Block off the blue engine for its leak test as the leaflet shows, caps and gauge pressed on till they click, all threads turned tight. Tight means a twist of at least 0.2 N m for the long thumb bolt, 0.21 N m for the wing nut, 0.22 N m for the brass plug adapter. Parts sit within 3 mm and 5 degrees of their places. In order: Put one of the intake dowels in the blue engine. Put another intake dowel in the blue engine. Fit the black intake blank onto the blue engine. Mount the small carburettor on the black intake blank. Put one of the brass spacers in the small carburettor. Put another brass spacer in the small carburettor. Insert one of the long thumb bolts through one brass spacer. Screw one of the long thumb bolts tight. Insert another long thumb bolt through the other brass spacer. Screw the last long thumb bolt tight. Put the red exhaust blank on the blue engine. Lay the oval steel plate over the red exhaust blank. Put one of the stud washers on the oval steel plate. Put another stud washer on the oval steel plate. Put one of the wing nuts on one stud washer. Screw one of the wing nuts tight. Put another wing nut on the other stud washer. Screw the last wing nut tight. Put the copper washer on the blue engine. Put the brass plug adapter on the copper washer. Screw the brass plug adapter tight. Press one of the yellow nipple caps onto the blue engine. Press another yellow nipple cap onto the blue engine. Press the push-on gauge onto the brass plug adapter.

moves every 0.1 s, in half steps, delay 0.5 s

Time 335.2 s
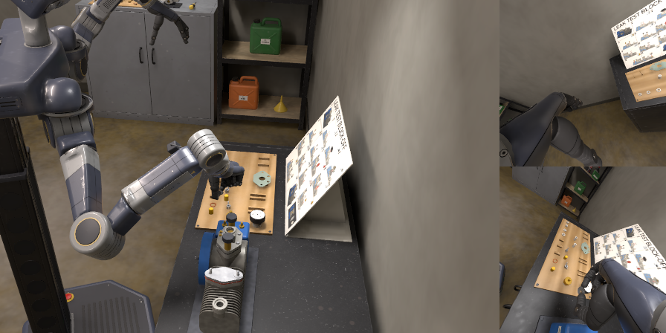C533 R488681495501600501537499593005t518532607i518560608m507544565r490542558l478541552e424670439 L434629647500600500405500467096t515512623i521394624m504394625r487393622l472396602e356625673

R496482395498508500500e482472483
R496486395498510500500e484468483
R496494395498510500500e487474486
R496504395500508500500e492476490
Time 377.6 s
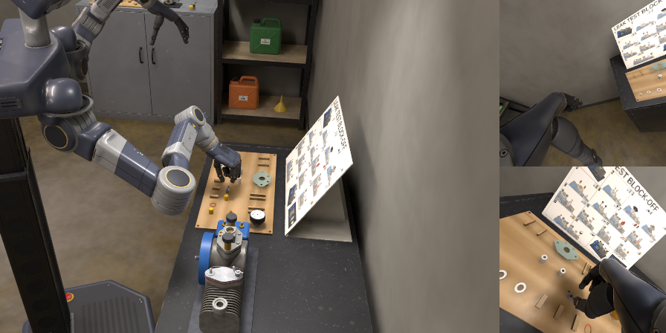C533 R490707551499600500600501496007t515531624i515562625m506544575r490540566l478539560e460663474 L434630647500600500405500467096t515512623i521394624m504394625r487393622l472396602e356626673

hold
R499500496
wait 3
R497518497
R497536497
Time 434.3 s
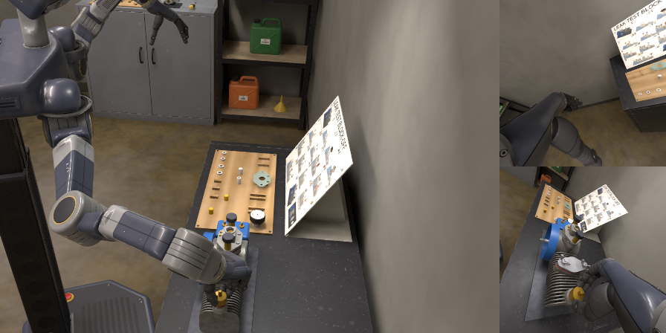C533 R493683414500600500556500583021t516525624i524561625m507560625r490543556l478542551e421651430 L433630647500600500405500467096t515512623i521394624m504394625r487393622l472396602e357626673

R507498503
R509500502
R509502502t496515496m500499500
hold
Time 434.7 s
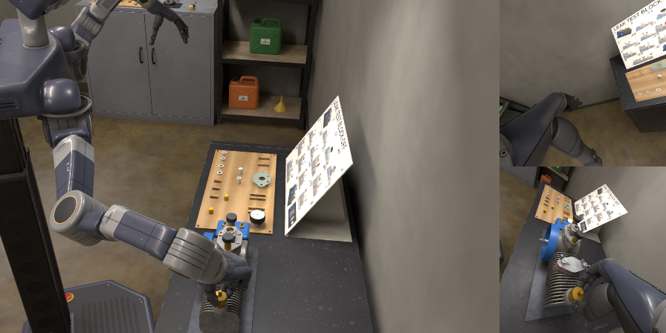C533 R493683414499600500556500583021t516525624i524561625m507560625r490543556l478542551e421650430 L433629647500600500405500467096t515512623i521394624m504394625r487393622l472396602e357626673

hold
hold
R507502503
hold
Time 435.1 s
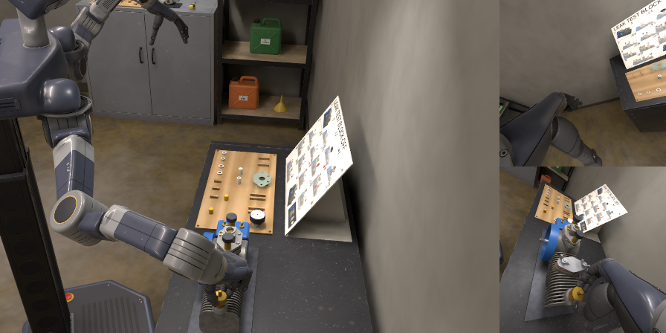C533 R493683414499600500556500583021t516524624i524561625m507559625r490543556l478542551e422650430 L433629647500600500405500467096t515512623i521394624m504394625r487393622l472396602e357626673

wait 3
Ri499495499
hold
hold
R504494501
R507492503
R511492504
R509494504t500514496i499494498m499496497
Rt504515496i499493498m499494497
R497500505500500502500t507509498
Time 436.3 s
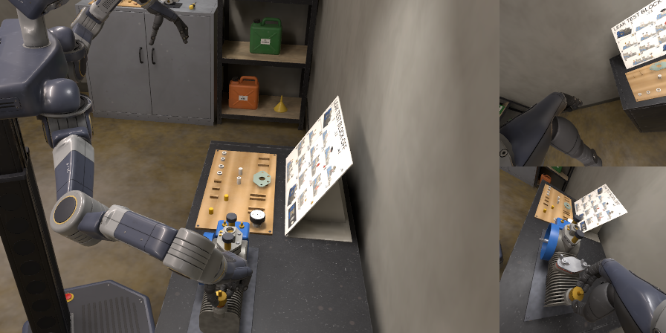C533 R493683414500600500556500583021t516524624i524561625m507560625r490543556l478542551e421651430 L433629647500600500405500467096t515512623i521394624m504394625r487393622l472396602e357626673

Rt506502501i500497500m500499501
Rt506498502i500500501m500502502r500500501l500499501
R493502504t505499501i500499500m500501501r500499503l501499502
R486504503t505501501i500498500m500499501r500499503l501499503
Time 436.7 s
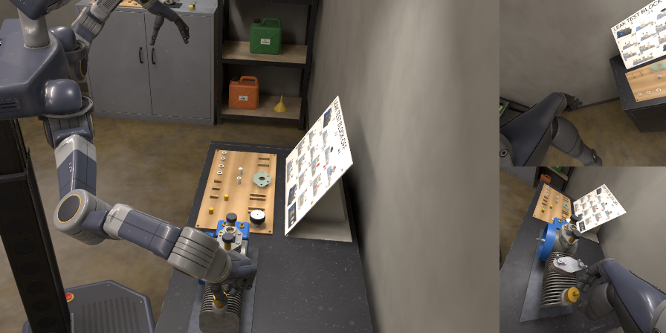C533 R496682414500600500556500583009t509534621i523558624m506557623r490543556l478542551e423649431 L434630647500600500406500467096t515512623i521394624m504394625r487393622l472396602e357626673

R482506502r500499503
R482506502500500502500i500498500l500500502
Rt507502500i500496499m500498499
R488508501t508502501
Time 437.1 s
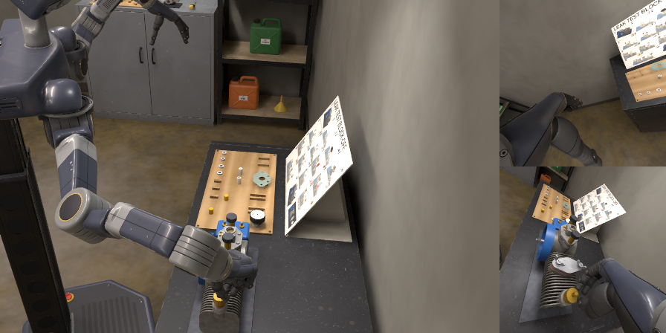C533 R496682414500600500556500583005t510535622i523556625m506555624r490543556l478541551e423649431 L434630647500600500406500467096t515512623i521394624m504394625r487393622l472396602e356626673

hold
hold
hold
hold
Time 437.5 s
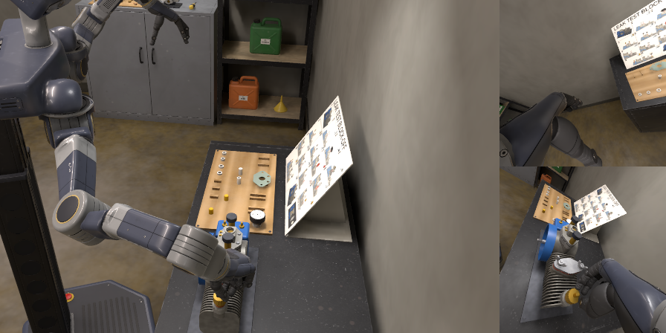C533 R495682414500600499556501583003t507537622i523556625m506554624r490542560l478541554e422650430 L434630647500600500406500467096t515512623i521394624m504394625r487393622l472396602e356626673

hold
R487508499
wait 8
R496498501500500502500t508500501i499497499m500501501r500500501l501499501
Rt508494502i500504500m501508502r500499503l500500502
R496498499500500502500t507488502i500512500m501515502r500499505l500500503
R499496496500502502500t507487502i500514501m500516501r500499505l500500503
R507496492500512502500t506488501i500510500m500510500r500500502
R512498487500522500500t503492500r500500501
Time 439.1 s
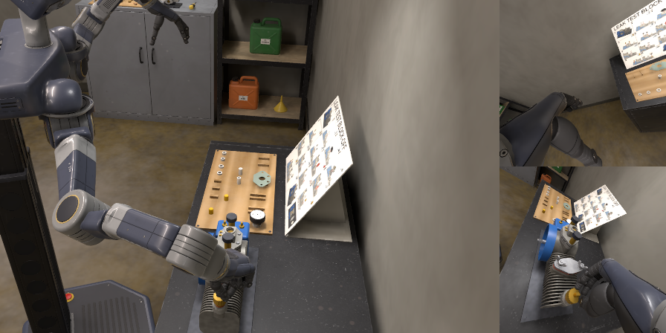C533 R495682414500600499556500583002t507538622i524556625m506552623r490542560l478541555e422650430 L434630647500600500405500467096t515512623i521394624m504394625r487393622l472396602e356626673

R509508474500528500500t500498500l500499501
R502516463500530498500
R498516474500532500500t499502500
R498510490500532500500
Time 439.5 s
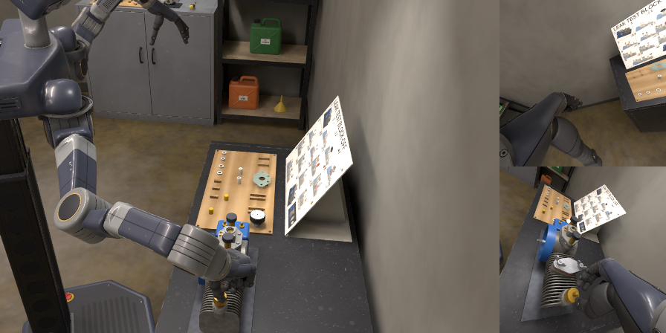C533 R495681413499600500556501583023t514528624i524566626m506566625r490540565l478540558e423649431 L434629647500600500405500467096t515512623i521394624m504394625r487393622l472396602e356626673

R498504500500520500500
hold
hold
R498498502498500498500
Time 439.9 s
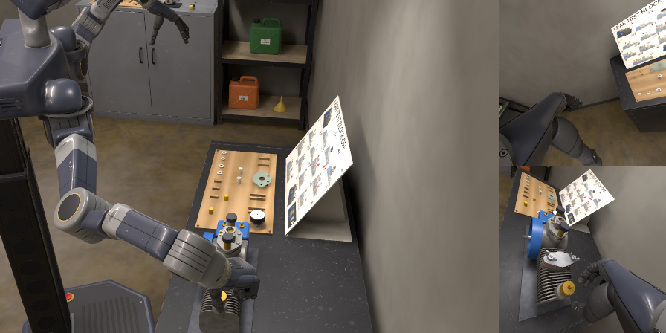C533 R497683408499600500571501570033t516522624i524570625m506570625r490540566l478539559e422649431 L434630647500600500405500467096t515512623i521394624m504394625r487393622l472396602e357626673

hold
R496498501500500500500
hold
hold
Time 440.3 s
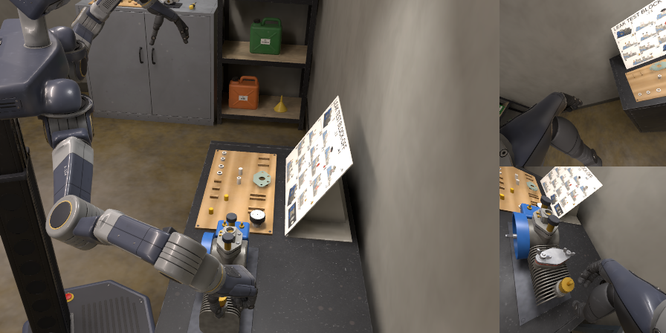C533 R497685407498600501581501559032t515523624i524570625m506570625r490540566l478539559e419653430 L434629647500600500405500467096t515512623i521394624m504394625r487393622l472396602e357626673

R500494500
R501490504
R503492522
R501496543e483516498
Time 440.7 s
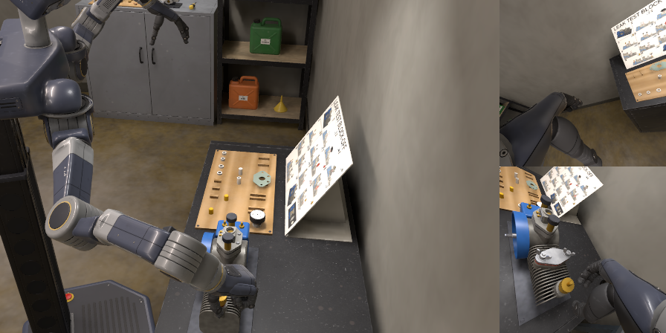C533 R497685407499600500581501559032t515523624i524570625m506570625r490540566l478539559e418653430 L434630647500600500405500467096t515512623i521394624m504394625r487393622l472396602e357626673

R488498556
R467498556
R451498547t506502500
R445496538t516506501
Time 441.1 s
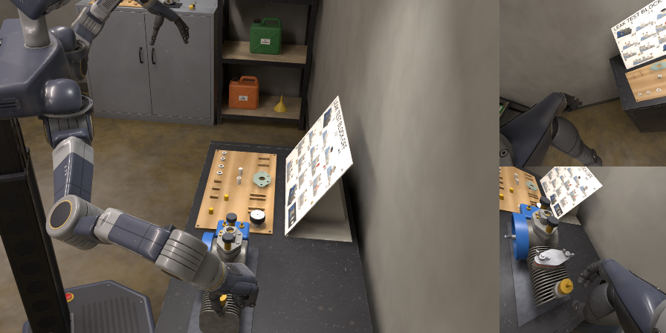C533 R498684408499600500581501559032t515523624i524570625m506570625r490540566l478539559e419653430 L434630647500600500405500467096t515512623i521394624m504394625r487393622l472396602e357626673

R454496512t513511500
R465498481t503503500
R486500456t498500500
R508502441e521468493
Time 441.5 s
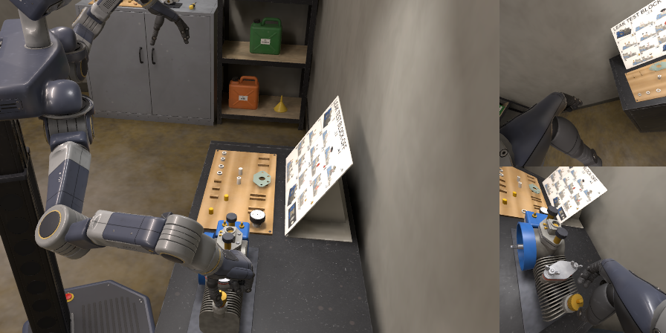C533 R494684417499600499581502559040t502515624i524570625m506570625r490540566l478539559e412658429 L434629646500600500405500467096t515512623i521394624m504394625r487393622l472396602e357626673

R529500443e540458495
R539502444
R543502464m499490498
R541502489i498492499m500497499
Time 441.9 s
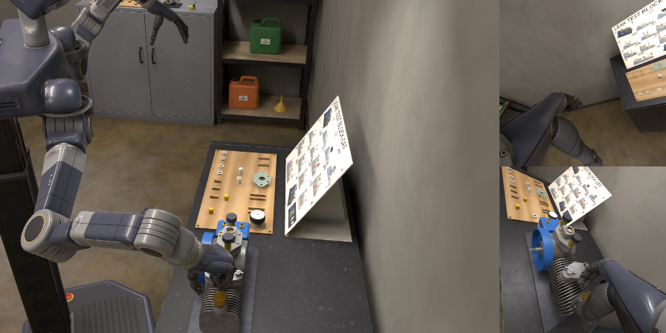C533 R486683418499600500581501559031t518525624i524570625m506570625r490540566l478539559e405663429 L433630648500600500406500467096t515512623i521394624m504394625r487393622l472396602e356626673

R529498522i499497500m499500500
R512496546i500499500m500502500
R488496558i500501500
R467498556e452534496
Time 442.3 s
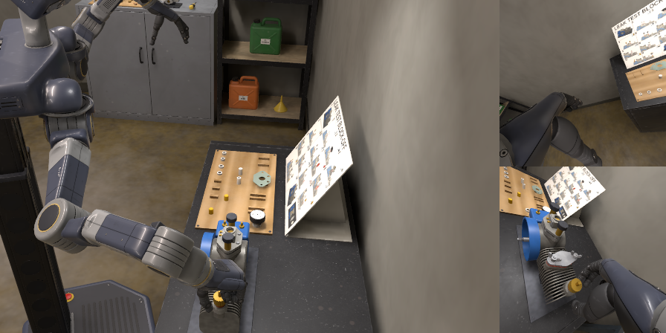C533 R493684408498600501581501559034t515524624i525574626m506571625r490540566l478539559e413655429 L434630648500600500406500467096t515512623i521394624m504394625r487393622l472396602e356626673

R451498549
R445498538t516508501
R454496512t511511499
R466498483t502503499
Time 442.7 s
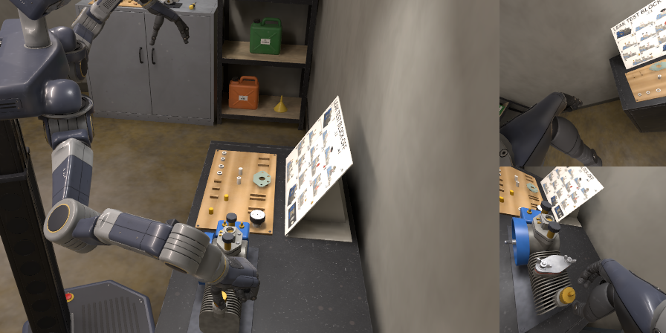C533 R498684413498600500581501559033t513522624i523569625m506570625r490540566l478539559e417655430 L434630647500600500405500467096t515512623i521394624m504394625r487393622l472396602e357626672

R486500456t498500500
R508502441
R529500443
R540502446t499499500m498492499
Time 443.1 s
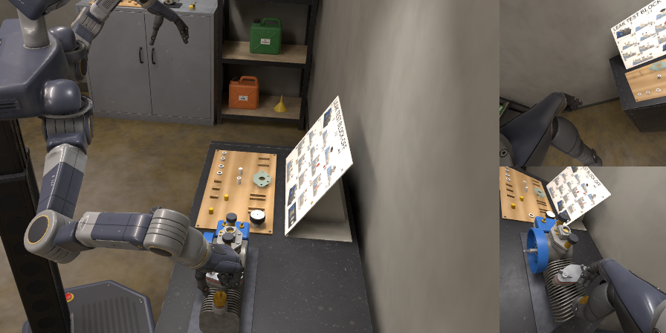C533 R489684420499600499581501559032t516523625i523569625m506571625r490540566l478539559e407662429 L433629647500600500405500467096t515512623i521394624m504394625r487393622l472396602e356626672

R543502464m499490498
R541502489i499492499m500497500
R529498522i500497500m500501500e515496505
R510496547i500499500m500502500e488516501
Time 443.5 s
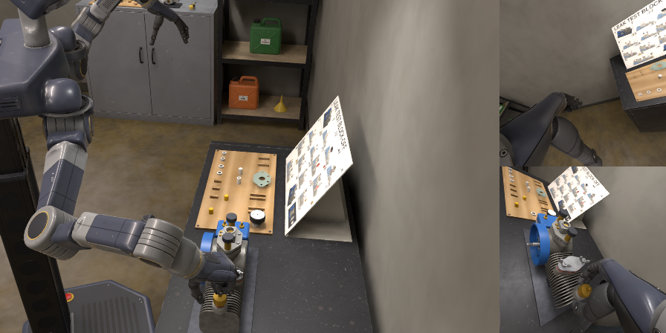C533 R488684413499600501580501559037t516524624i524571625m508579627r490540566l478539559e407660429 L433630647500600500406500467096t515512623i521394624m504394625r487393622l472396602e356626673

R486496558i500501500m500501500e467532499
R468498558e454538498
R453498549t507503500
R447498538t515509501
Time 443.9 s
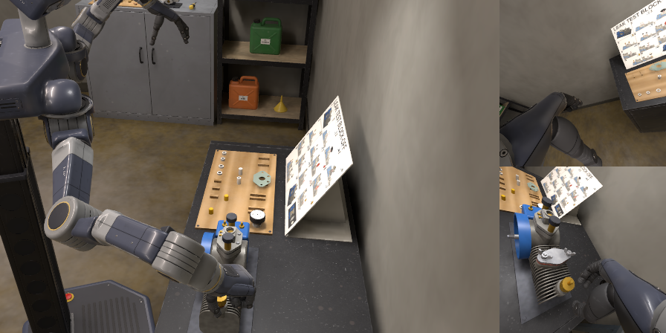C533 R497684407498600501581501559031t515523624i524570625m506569625r490540566l478539559e418653430 L434629646500600500405500467096t515512623i521394624m504394625r487393622l472396602e357626673

R453496510t510511499
R463500481t502503500
R486500456t498500500
R508500443
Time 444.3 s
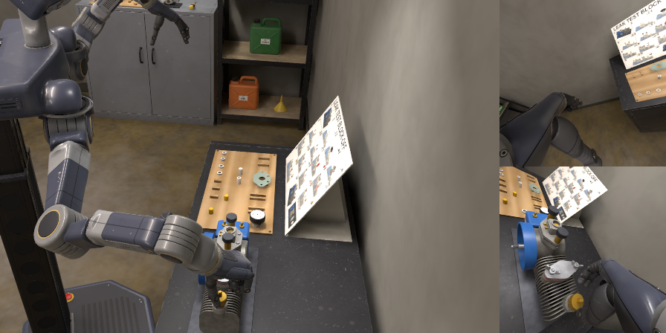C533 R494684417498600499581502558042t504513624i524570625m506570625r490540566l478539559e412658429 L434629646500600500405500467096t515512623i521394624m504394625r487393622l472396602e357626673

R529500443t498499500
R539502444
R543502464t500499500m499490498
R541502489i498492499m500497499
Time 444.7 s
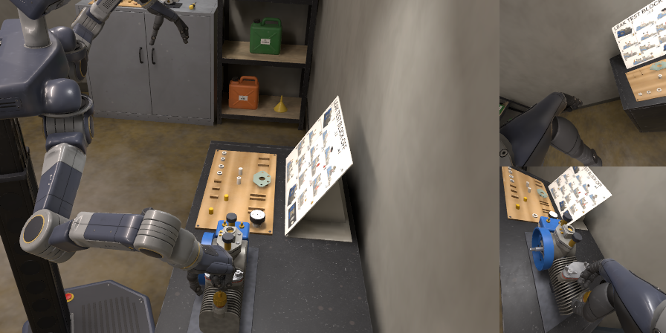C533 R486684418499600500581501559031t517525624i524570625m506570625r490540566l478539559e404663429 L434630647500600500406500467096t515512623i521394624m504394625r487393622l472396602e356626673

R529498522m500499500e515496505
R512496546i500499500m500501500e490512500
R488496558i500501500
R468498558
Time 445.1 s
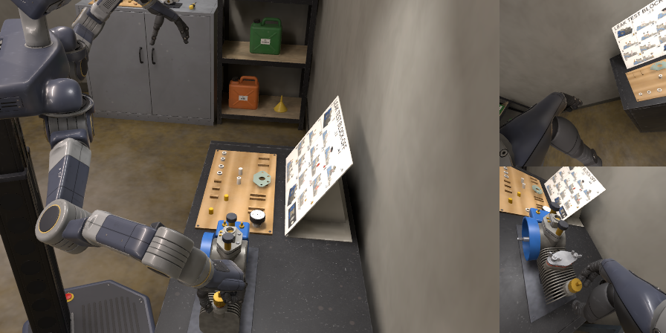C533 R493684408498600501581501559034t515524624i524574626m506571625r490540566l478539559e413656429 L434630648500600500406500467096t515512623i521394624m504394625r487393622l472396602e356626673

R451498549
R445498538t516509501
R453496510t511511499
R463498481t502503500i501502501
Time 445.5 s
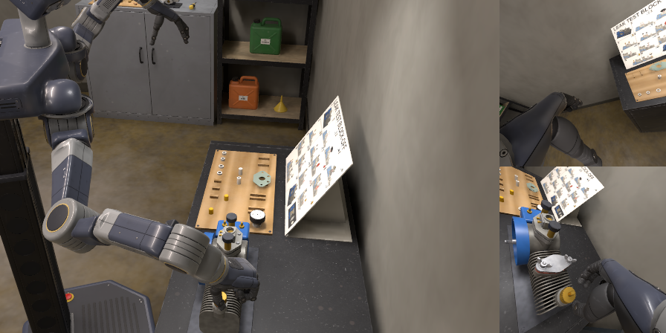C533 R498684413498600500581501559032t513522624i523569625m506569625r490540566l478539559e417654429 L434629647500600500405500467096t515512623i521394624m504394625r487393622l472396602e357626672

R486500456t498500500
R508500443e521468493
R529500443t498499500e540460495
R541502444m498493499e553458501
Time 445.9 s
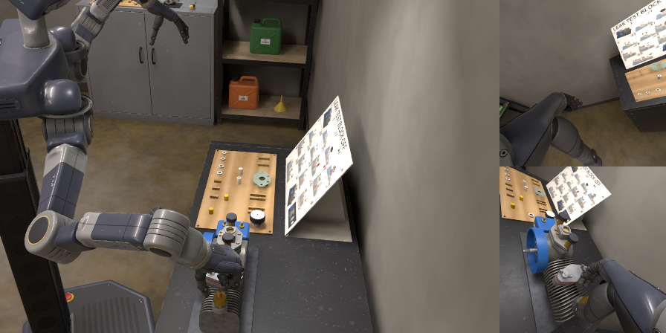C533 R489684420499600499581501559032t516523624i523568625m506570625r490540566l478539559e407662429 L433629647500600500405500467096t515512623i521394624m504394625r487393622l472396602e356626673

R543504464i499496499m498490498e552466505
R541502489i498492499m500497500
R529498522i500497499m501500500
R512496546i500499500m500501500
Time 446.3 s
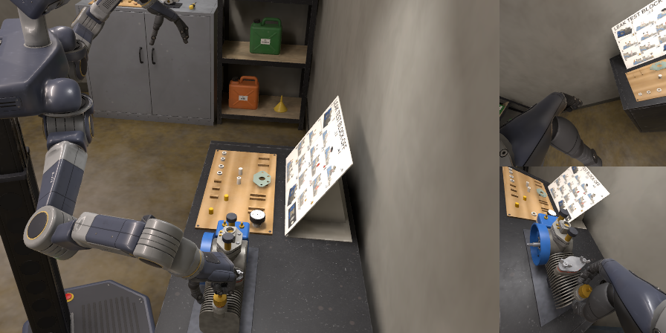C533 R488684413499600501580501559036t516524624i524571626m508579627r490540566l478539559e407660429 L433630648500600500406500467096t515512623i521394624m504394625r487393622l472396602e356626673

R488496558i500501500m500501500
R467498556
R451498549t507502500
R445496538t516508501e446526497
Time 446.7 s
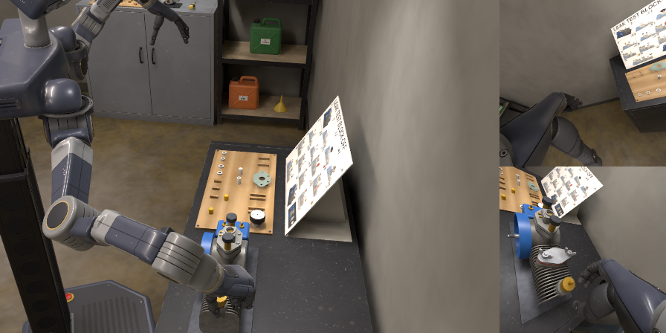C533 R497685407498600501581501559031t515523624i523570625m506569625r490540566l478539559e417653429 L434629646500600500405500467096t515512623i521394624m504394625r487393622l472396602e357626673

R453496510t512511500
R464500483t502503500
R487500458t498500500
R508500441
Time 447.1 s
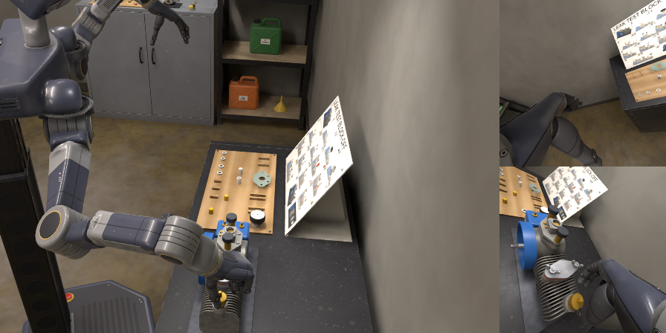C533 R494685417498600499581502559041t503514624i523570625m506570625r490540566l478539559e412659429 L434629646500600500405500467096t515512623i521394624m504394625r487393622l472396602e357626673

R529500443t498499500
R539502444
R543502464m498490498
R540502485i498492499m500497499
